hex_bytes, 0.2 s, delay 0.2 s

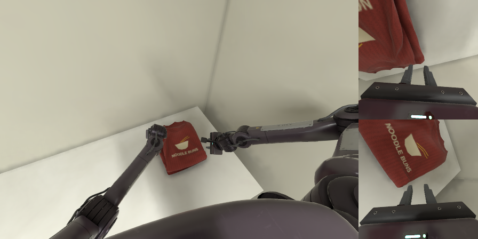R 168 688 388, -21 87 45, 5 -45 89, 30. L -147 697 452, -22 86 47, -97 -18 -14, 28. Base. Head -15 50. Camera 1650, 0 77 64, 100 0 0

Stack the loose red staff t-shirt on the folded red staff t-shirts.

7F080880B800800800BA478F77B87F81080A6D1B2C800800800800800
